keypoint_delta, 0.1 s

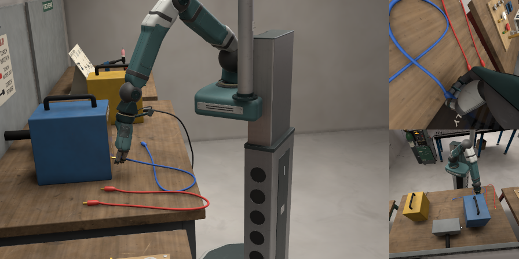R -278 593 1460, -31 84 45, -2 46 -89, 11, tips 16 35 123, 20 60 125, 4 61 124. Base. Camera 1507, -1 32 95, 100 3 0

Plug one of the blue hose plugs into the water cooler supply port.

R497499500500506490500496509t501526489i499483493m500490496
